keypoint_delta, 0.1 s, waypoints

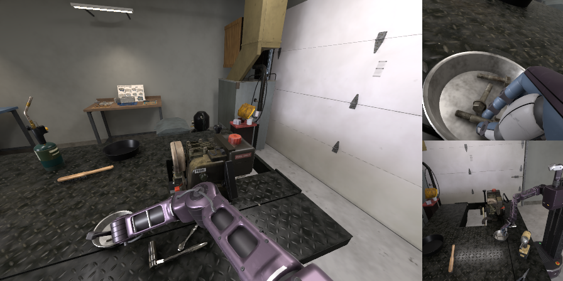R -355 578 360, -39 92 -10, -25 0 97, 0, tips 13 31 105, 15 47 106, 5 37 55, -8 33 50, -18 33 45. Base. Head -32 26. Camera 594, 0 44 90, 100 0 0

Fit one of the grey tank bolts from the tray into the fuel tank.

R500490500500500500500500500t501508498i501491497m500501499r500501499l500501499 B500500500 E502500
